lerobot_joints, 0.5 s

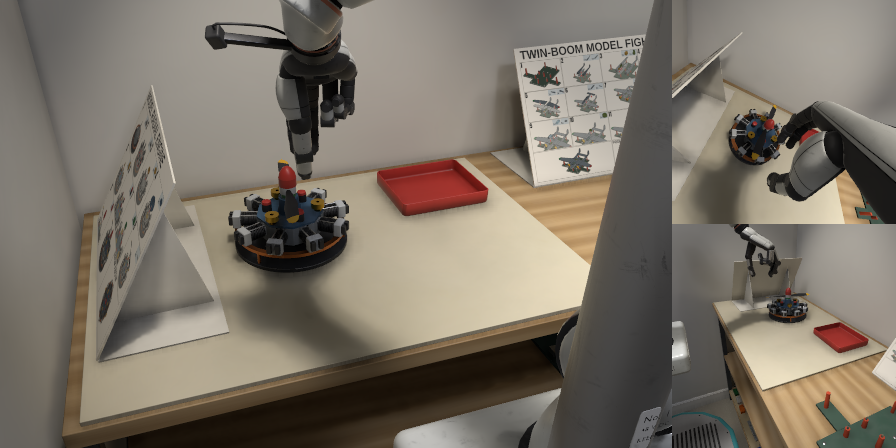R joints -28 -4 114 -48 55 46, 560 181 252, 0 0 -100, 97 -25 0, 60, tips 21 26 176, 34 107 178, 9 107 178, -14 57 94, -30 55 85. Torso joints 508. Base. Camera -248 370 628, 82 -24 -52, -29 -96 -2
{"j1.pos": -27.9, "j2.pos": -4.1, "j3.pos": 113.6, "j4.pos": -48.2, "j5.pos": 54.6, "j6.pos": 46.1, "grip.pos": 44, "thumb_x.pos": 20.9, "thumb_y.pos": 25.9, "thumb_z.pos": 176.4, "index_x.pos": 34.1, "index_y.pos": 106.6, "index_z.pos": 177.7, "middle_x.pos": 8.9, "middle_y.pos": 107.5, "middle_z.pos": 178.2, "ring_x.pos": -14.1, "ring_y.pos": 56.8, "ring_z.pos": 93.7, "little_x.pos": -30.1, "little_y.pos": 55.3, "little_z.pos": 84.7, "t1.pos": 507.9, "forward.pos": 0.0, "left.pos": 0.0, "turn_left.pos": 0.0}

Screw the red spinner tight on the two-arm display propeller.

{"done": true}
